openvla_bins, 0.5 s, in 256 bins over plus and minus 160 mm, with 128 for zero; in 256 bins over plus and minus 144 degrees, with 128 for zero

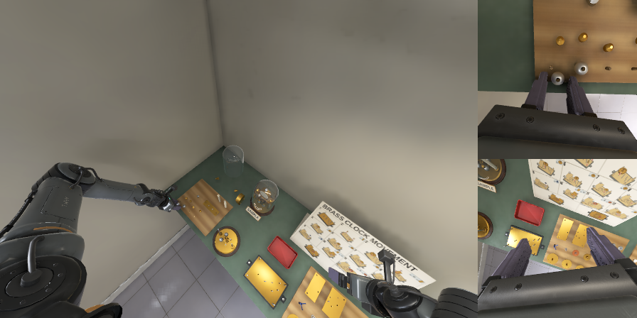R 341 367 499, 6 36 93, 97 18 -13, 94. L -370 275 967, 22 42 88, 63 63 -45, 34. Base. Camera 967, 0 -59 -81

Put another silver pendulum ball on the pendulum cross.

128 128 128 128 128 128 255 128 128 128 128 128 128 1 128 128 128
